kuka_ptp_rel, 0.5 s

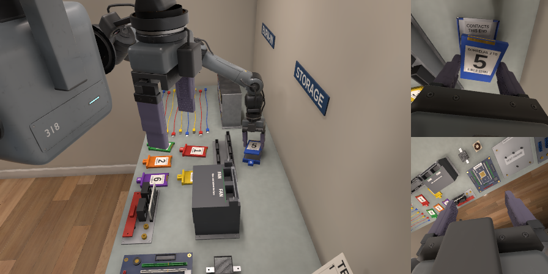R joints 167 13 -135 114 -39 60 -172, 382 -88 597, 0 0 -100, 0 -100 0, 94. L joints 42 66 -69 55 -57 12 -18, 416 584 69, 11 -22 -97, 99 -5 12, 69. Torso joints 685. Base. Camera 546 -394 806, -29 76 -58, 95 32 -4

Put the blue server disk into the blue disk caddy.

R: PTP_REL {A1 0.02, A2 -0.02, A3 -0.01, A4 -0.07, A5 -0.01, A6 0.05, A7 -0.03}
L: PTP_REL {A1 6.93, A2 -9.79, A3 -10.56, A4 -18.74, A5 -3.32, A6 6.91, A7 -0.69}
L: GRIP(57.7)
